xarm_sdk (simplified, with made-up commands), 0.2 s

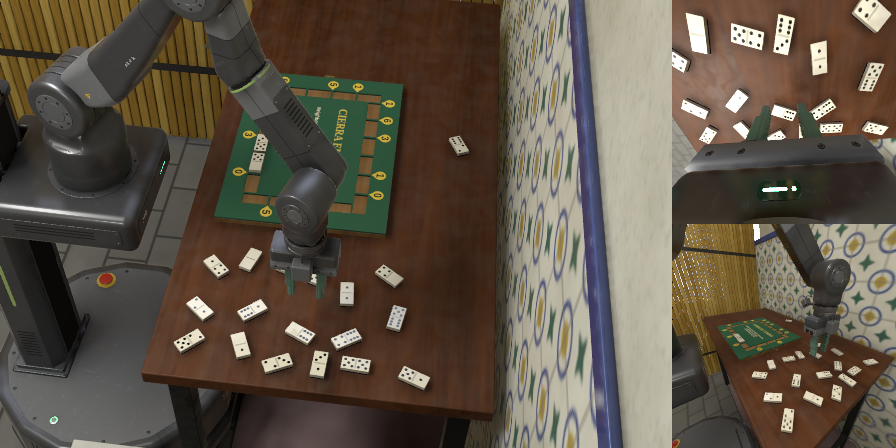R 494 -202 85, 0 1 -100, 100 -2 0, 38. Base. Camera 658 -1175 1373, -8 66 -75, 99 13 1
arm.set_servo_cartesian([494.2, -202.4, 85.4, -179.8, -0.4, 89.0])
arm.set_gripper_position(295)
base.move(0.0, 0.0, 0.0)

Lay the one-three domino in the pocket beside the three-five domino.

arm.set_servo_cartesian([512.8, -250.2, 80.5, -180.0, 0.1, 88.5])
